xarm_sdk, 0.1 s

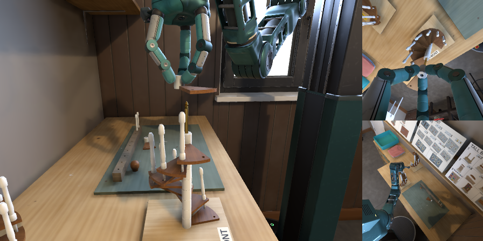R 464 418 309, 5 20 -98, -95 -28 -11, 12, tips 0 -15 152, 12 7 152, -12 7 152. Base. Camera 473 779 337, -3 -96 -28, -100 3 -1
arm.set_servo_cartesian([463.6, 417.7, 309.1, -173.8, 10.1, -72.4])
arm.set_gripper_position(71)
arm.move_thumb(0.0, -14.6, 151.6)
arm.move_index(12.3, 7.1, 151.7)
arm.move_middle(-12.5, 7.2, 151.5)
base.move(0.0, 0.0, 0.0)

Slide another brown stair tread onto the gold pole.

arm.set_servo_cartesian([454.3, 433.1, 301.5, -174.7, 8.9, -69.1])
arm.set_gripper_position(1)
arm.move_thumb(0.0, -5.4, 147.1)
arm.move_index(1.4, -0.9, 144.8)
arm.move_middle(-1.6, -1.8, 144.6)
